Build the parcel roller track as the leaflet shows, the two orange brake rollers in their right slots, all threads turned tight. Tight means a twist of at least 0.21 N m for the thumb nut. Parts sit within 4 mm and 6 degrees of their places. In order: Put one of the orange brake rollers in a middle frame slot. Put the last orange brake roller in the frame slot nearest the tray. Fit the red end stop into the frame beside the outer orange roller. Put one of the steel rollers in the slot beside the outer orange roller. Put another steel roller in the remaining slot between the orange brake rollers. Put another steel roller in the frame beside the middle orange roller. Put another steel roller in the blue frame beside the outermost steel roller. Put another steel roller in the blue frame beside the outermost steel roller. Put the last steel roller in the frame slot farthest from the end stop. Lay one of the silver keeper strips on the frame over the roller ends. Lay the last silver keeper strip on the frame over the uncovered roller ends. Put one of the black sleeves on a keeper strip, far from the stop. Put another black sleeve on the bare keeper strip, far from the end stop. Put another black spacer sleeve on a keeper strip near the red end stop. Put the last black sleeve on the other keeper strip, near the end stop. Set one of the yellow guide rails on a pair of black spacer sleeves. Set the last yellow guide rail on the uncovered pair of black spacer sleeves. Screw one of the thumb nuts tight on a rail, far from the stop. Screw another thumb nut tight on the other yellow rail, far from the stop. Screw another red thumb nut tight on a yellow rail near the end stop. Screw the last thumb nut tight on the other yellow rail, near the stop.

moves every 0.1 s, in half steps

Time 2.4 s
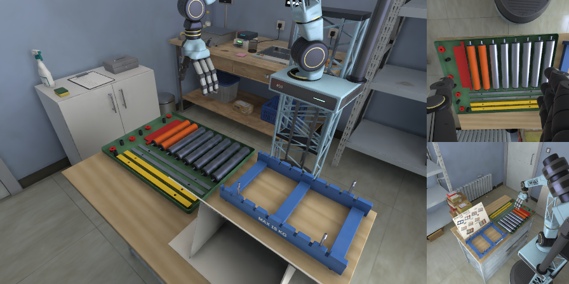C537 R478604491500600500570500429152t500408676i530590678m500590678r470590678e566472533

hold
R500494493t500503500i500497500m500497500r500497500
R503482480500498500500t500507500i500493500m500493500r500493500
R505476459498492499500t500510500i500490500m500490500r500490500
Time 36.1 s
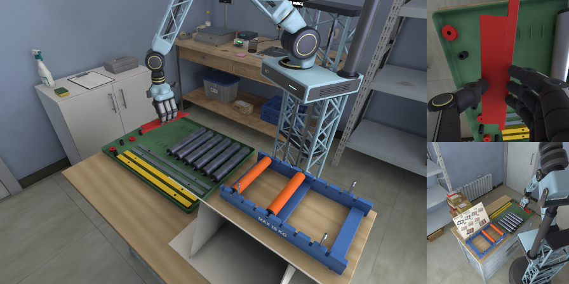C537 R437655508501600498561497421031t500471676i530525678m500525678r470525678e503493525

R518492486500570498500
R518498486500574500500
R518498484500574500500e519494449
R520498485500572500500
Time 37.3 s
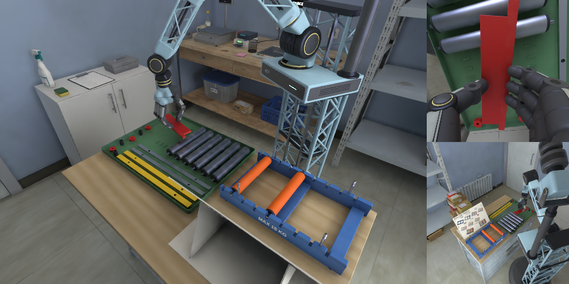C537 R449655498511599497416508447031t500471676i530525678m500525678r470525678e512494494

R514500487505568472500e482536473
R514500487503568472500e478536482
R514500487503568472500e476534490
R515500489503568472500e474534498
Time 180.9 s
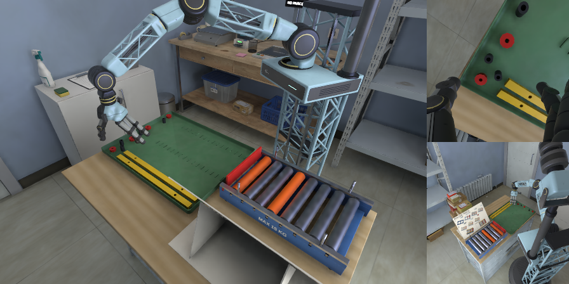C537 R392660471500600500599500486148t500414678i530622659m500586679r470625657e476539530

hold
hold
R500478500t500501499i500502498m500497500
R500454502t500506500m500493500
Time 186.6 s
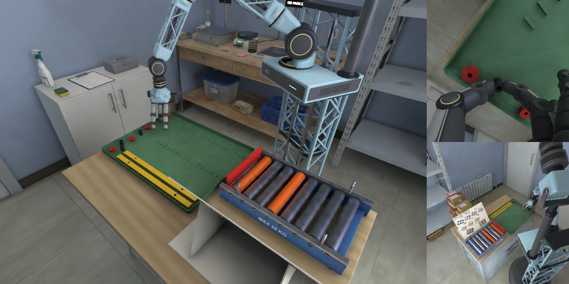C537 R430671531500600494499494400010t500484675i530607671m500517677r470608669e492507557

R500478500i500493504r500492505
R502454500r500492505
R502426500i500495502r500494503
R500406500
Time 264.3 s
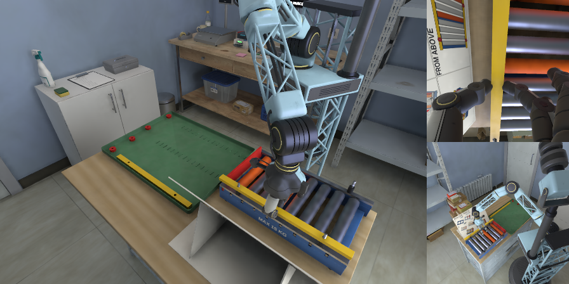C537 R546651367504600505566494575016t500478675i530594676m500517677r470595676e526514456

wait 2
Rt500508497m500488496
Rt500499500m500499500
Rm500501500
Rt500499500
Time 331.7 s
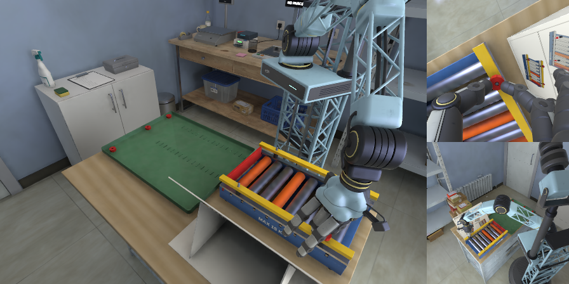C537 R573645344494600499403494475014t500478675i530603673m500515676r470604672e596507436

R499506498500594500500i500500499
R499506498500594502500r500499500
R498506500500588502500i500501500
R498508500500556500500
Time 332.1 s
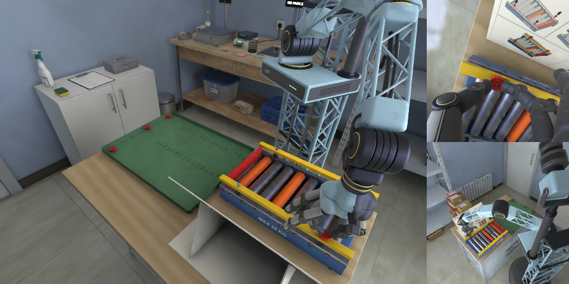C537 R573645344495600502409494541014t500479674i530603672m500516676r470603672e605511434

R498508501500522500500i500499501m500497499
Ri500496502m500496499r500497502
Rt500504500i500495502m500495499r500495503
Rt500504499i500496502r500495503
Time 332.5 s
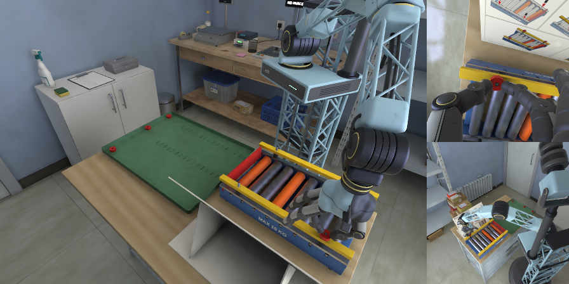C537 R573645344495600502413494550014t500479675i530601673m500516676r470601673e606511433

Rt500501500i500503498m500499500r500503499
Rt500496501i500514491m500506501r500515491
Rt500492501i500519487m500511501r500520488
Rt500492501i500516489m500512502r500517488
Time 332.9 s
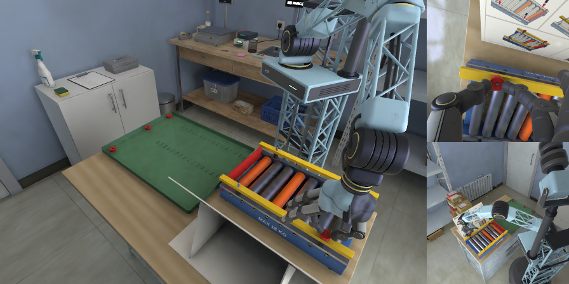C537 R573645344495600502413494550019t500477675i530611667m500519677r470611667e606511433

Rt500492501i500510493m500510501r500513490
Rt500494501i500506496m500504501
R500500500i500505496m500501500
R500498500500496500500t500499500r500501499
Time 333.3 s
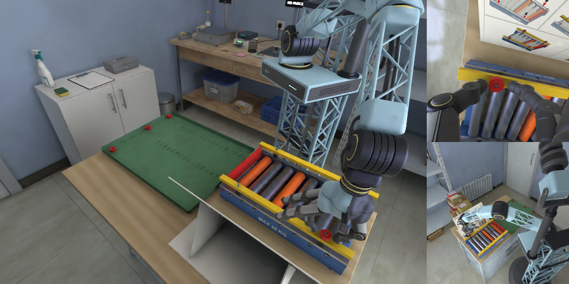C537 R573646344495600503413494550036t500469676i530622659m500528678r470624658e606512433

R500498500500464500500t500501500
R500496502502426500500i500501499
R501490502502406500500
R501486502500404500500t500501500
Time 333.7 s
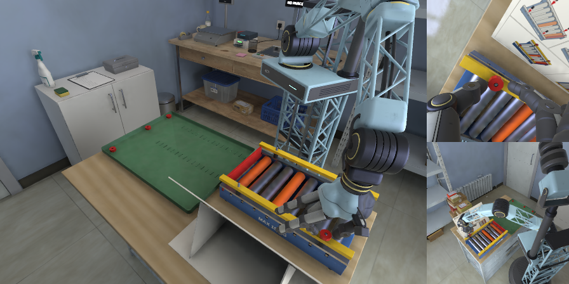C537 R573645344494600501400493505035t500469676i530624657m500528678r470624657e601509435

R501486502500404498500
R500492502500406498500
R498498501500408500500
R500500500500408500500
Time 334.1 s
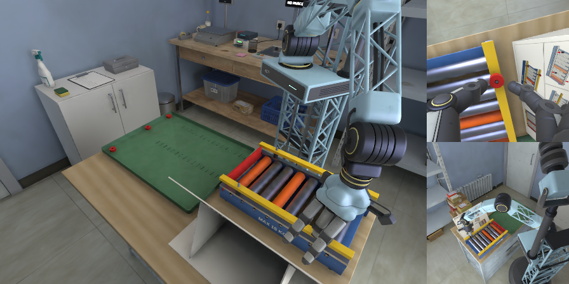C537 R573644344495600497422494438035t500470676i530624657m500528678r470625657e590504438

R500498500502408499500
R498500501502410499500
R498500501500410498500
R500500502500408500500
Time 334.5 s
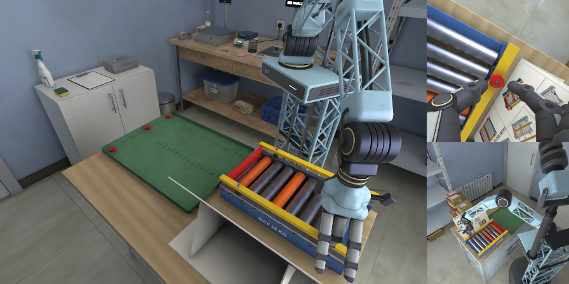C537 R573644344498600495480495402035t500470676i530624657m500528678r470625657e579504439

R500506502500408500500
R500514500502408499500
R498510500502410499500
R498504501500410498500
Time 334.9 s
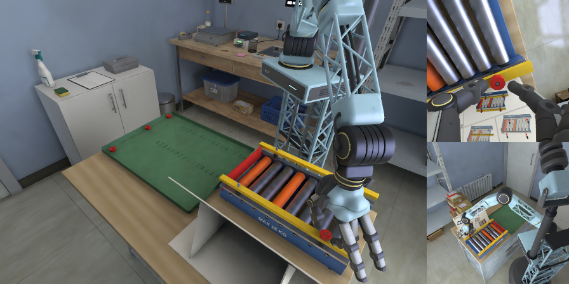C537 R573645344501600496548496412035t500470676i530624657m500528678r470625657e567507440

R500500502500408498500
R500500500500408500500
R500502498500408500500
R500500500502408500500
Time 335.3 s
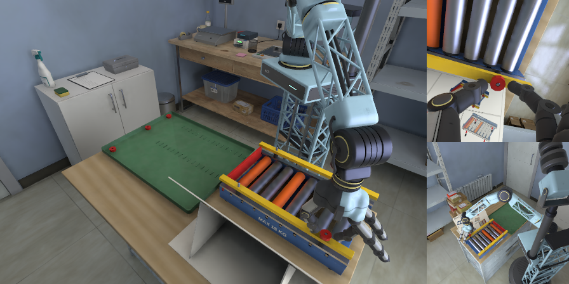C537 R573646344504600498593496465035t500470676i530624657m500528678r470625657e556511440

R498498500502410499500
R500500500500410498500
R500500500500408500500
R502500500502408500500
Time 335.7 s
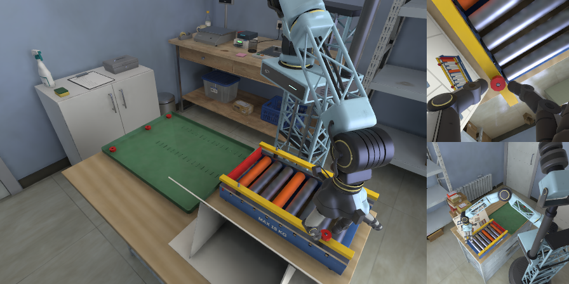C537 R573645344504600502594496533035t500470676i530624657m500528678r470625657e548517440

R500500498502408500500
R500502500500408500500
R500500500500410498500
R502500500502410500500
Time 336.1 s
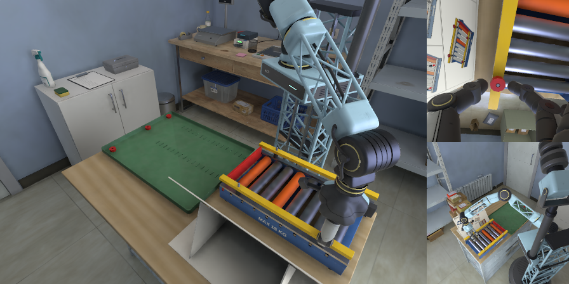C537 R573645344502600505550495586035t500470676i530624657m500528678r470625657e543523440

R500504500500422500500
R502510500500458500500
R500510502t500503500m500498500
R502506500t500506500m500494500
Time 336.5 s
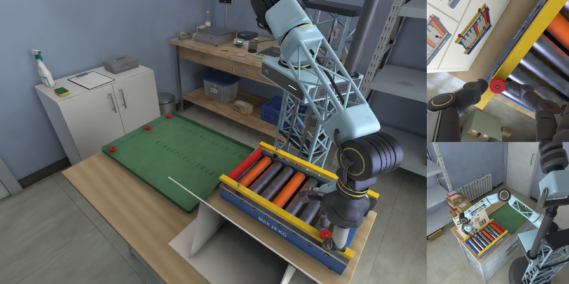C537 R573647344500600506516495598034t500470676i530624657m500528678r470625657e541526439

Rt500509500m500491500
Rt500505500m500495500
Rt500501500m500499500
Rt500509496i500498502m500487495r500498502
Rt500519492i500494505m500471487r500494505
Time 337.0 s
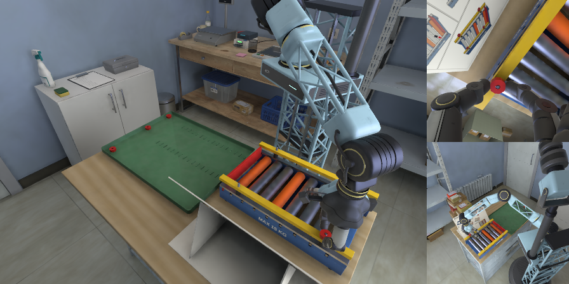C537 R573647344500600505517495598024t500475676i530624657m500523678r470624657e541526439

Rt500528487i500493506m500459478r500493506
Ri500492506r500492506
Rt500528488i500492506r500492506
Rt500527488i500492506r500492506
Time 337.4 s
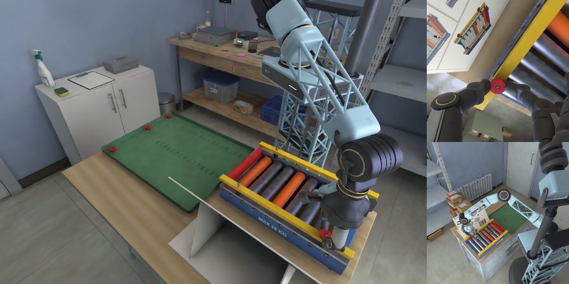C537 R573648344500600505517495598021t500477675i530615664m500521677r470615665e541526439

Ri500492505r500492505
Ri500492505m500460479r500492505
Ri500492505r500492505
Ri500492505r500492505
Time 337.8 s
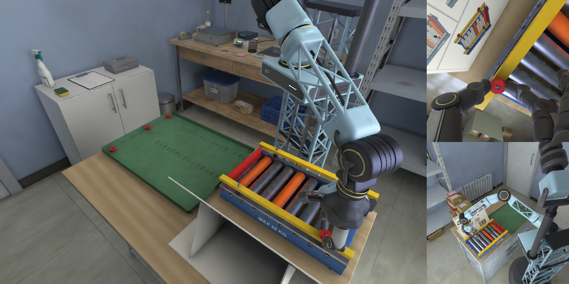C537 R573648344500600505517495598021t500477675i530606671m500521677r470606671e541526439

R500496502i500492504r500493504
Ri500493504r500496502
hold
Ri500496502r500498501
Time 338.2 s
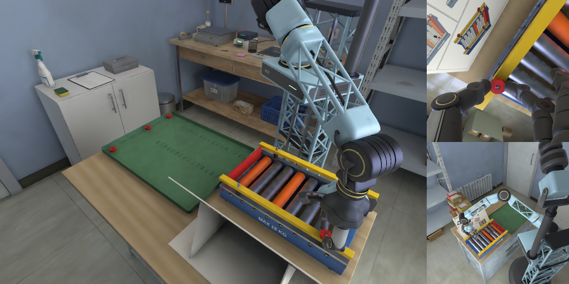C537 R573648344500600505517495598021t500477675i530597675m500521677r470599675e541526439

hold
R500496502500502500500
R500496502500530500500
R500496502498568500500
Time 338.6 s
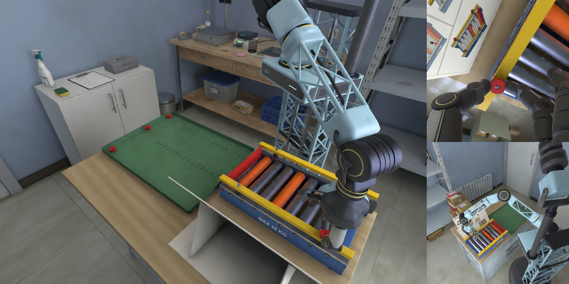C537 R573648344501600505533495594021t500477675i530594677m500521677r470598675e542526439

R500496502498570500500
R500496502500538500500
hold
hold
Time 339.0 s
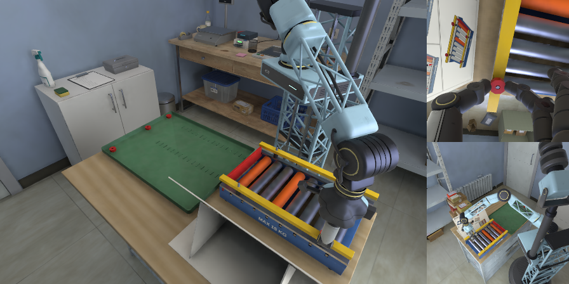C537 R573648344502600505555495583021t500477675i530594677m500521677r470598675e544523439

R500496502500538500500
R500496502498578500500
R500496502498568501500
R500496502500532500500
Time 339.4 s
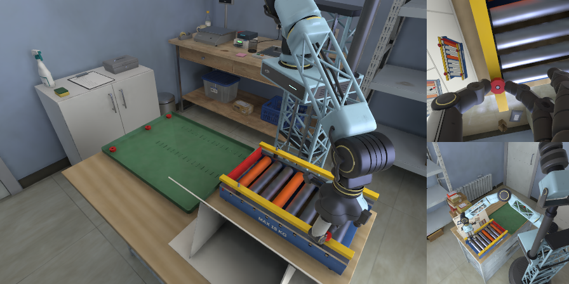C537 R573648344504600503584496554021t500477675i530594677m500521677r470598675e546520439

hold
hold
R500496502500538502500
R500496502500574502500
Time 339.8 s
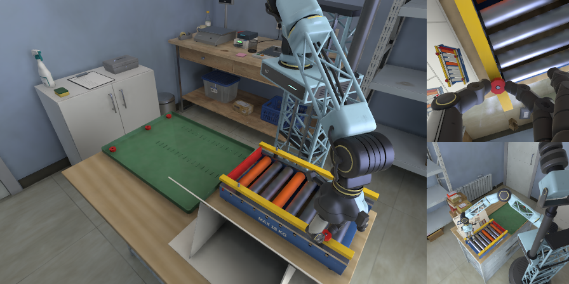C537 R573648344504600502593495537021t500477675i530594677m500521677r470598675e548519439

R500496502498560500500
R500496500498526500500
R500496502500506500500
hold
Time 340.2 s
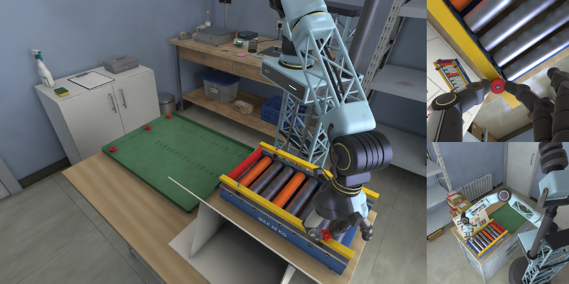C537 R573648344504600501598495519021t500477675i530595677m500521677r470598675e550517440

Rt500523490m500465483r500499500
Rt500510497m500485495
Rt500499500m500499500r500501500
Rm500501500r500501500
hold
Rt500500499m500500499
